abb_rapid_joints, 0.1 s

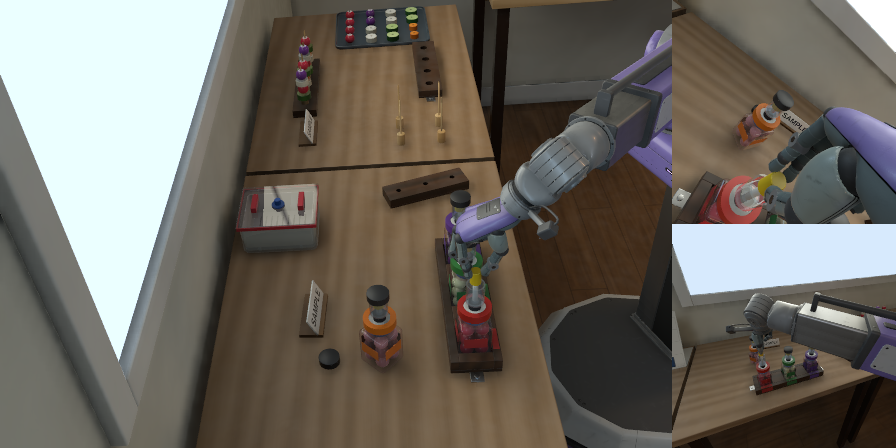R joints -30 100 122 -32 -80 59, 670 256 204, 0 0 -100, 87 -48 0, 11, tips 15 34 121, 24 60 122, 6 60 123, -8 29 64, -17 31 56. Torso joints 684. Base. Camera 1130 1054 1071, -21 -74 -64, -93 34 -9
MoveAbsJ [-29.9,99.7,121.9,-31.7,-80.1,58.9], vmax, fine, tool0;
g_MoveTo 11.4;
Set_thumb [15.0,34.0,121.4];
Set_index [24.0,60.3,122.2];
Set_middle [6.2,60.5,122.5];
Set_ring [-7.6,28.8,64.4];
Set_little [-16.7,31.1,56.5];
Set_torso [684.1];
Set_base [0.0,0.0,0.0];

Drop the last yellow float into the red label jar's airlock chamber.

MoveAbsJ [-30.1,99.0,120.2,-32.7,-79.5,59.4], vmax, fine, tool0;
g_MoveTo 0.0;
Set_thumb [16.6,44.9,117.3];
Set_index [22.6,54.6,121.1];
Set_middle [6.0,55.6,120.4];
Set_ring [-7.8,28.6,63.7];
Set_little [-16.1,30.9,58.0];
